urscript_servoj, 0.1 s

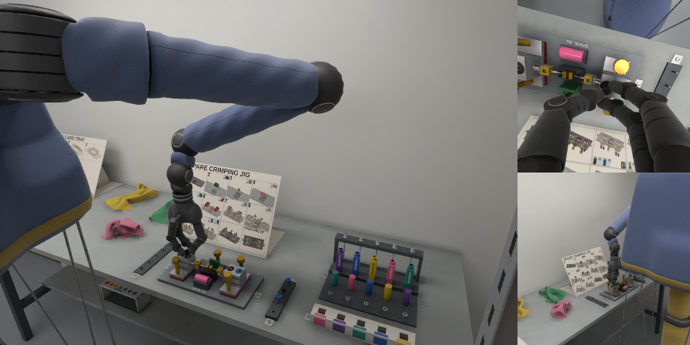R joints 80 39 -120 129 -66 -28 78, 458 -174 901, 0 0 -100, -15 99 0, 0, tips 0 -10 175, 15 17 178, -15 -1 173. Torso joints 916. Base. Camera -276 -783 1543, 83 40 -38, 42 -91 -3
servoj([1.4034, 0.6730, -2.0937, 2.2488, -1.1445, -0.4896, 1.3554])
rq_move(255)
set_thumb([0.000, -0.010, 0.175])
set_index([0.015, 0.017, 0.178])
set_middle([-0.015, -0.001, 0.173])
set_torso([0.916])
set_base([0.000, 0.000, 0.0000])

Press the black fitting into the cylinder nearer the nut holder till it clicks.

servoj([1.4056, 0.6720, -2.0906, 2.2520, -1.1456, -0.4865, 1.3583])
set_thumb([0.000, 0.006, 0.167])
set_index([0.015, 0.001, 0.172])
set_middle([-0.015, -0.008, 0.169])
set_base([0.000, 0.000, -0.0002])
